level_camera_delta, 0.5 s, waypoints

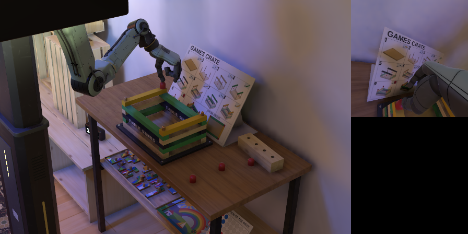R -24 1108 2129, -1 100 1, 100 1 -7, 18, tips 19 30 148, 20 82 150, 8 52 89, -13 49 80. Base. Camera 1289, 0 52 85, 100 0 0

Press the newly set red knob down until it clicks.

R500488499499500499501t501499500i500500500m500500500r500500500 B500500500
